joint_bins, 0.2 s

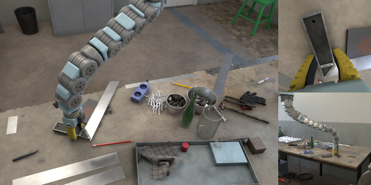R joints 7 19 17 2 18 -25 -117, 613 -349 10, -1 1 -100, -97 25 2, 44. Torso joints 341. Base. Camera 1242 -130 880, -71 5 -70, 1 100 6

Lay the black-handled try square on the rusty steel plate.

127 128 129 128 129 128 128 174 128 128 128 128
